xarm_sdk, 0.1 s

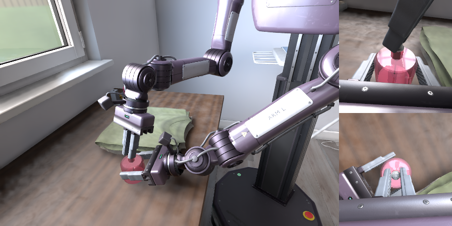R 589 -197 94, 35 4 -93, 13 -99 1, 15. L 591 -201 41, 52 -81 -25, -84 -54 0, 67. Base. Camera 772 209 449, -56 -67 -49, -74 67 -7
right.set_servo_cartesian([589.1, -196.5, 93.7, 179.7, -20.8, 7.4])
right.set_gripper_position(119)
left.set_servo_cartesian([590.7, -201.3, 40.7, 179.4, -75.3, -56.7])
left.set_gripper_position(520)
base.move(0.0, 0.0, 0.0)

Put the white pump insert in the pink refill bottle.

right.set_servo_cartesian([589.1, -196.7, 93.9, 179.7, -20.8, 7.3])
right.set_gripper_position(223)
left.set_servo_cartesian([590.7, -201.6, 40.8, 179.8, -75.3, -57.1])
left.set_gripper_position(444)
base.move(0.0, -0.1, 0.0)
